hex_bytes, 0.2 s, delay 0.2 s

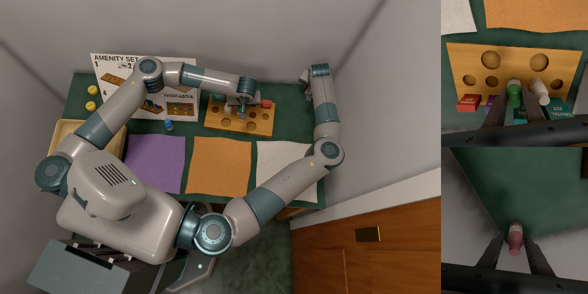R 422 1108 688, 20 93 32, -84 0 54, 47. L 92 1092 577, 0 98 21, -100 1 -5, 31. Base. Camera 1161, 0 94 34, 100 0 0

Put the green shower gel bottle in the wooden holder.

800800800800800800A217FE80982E800800800C6E800800800
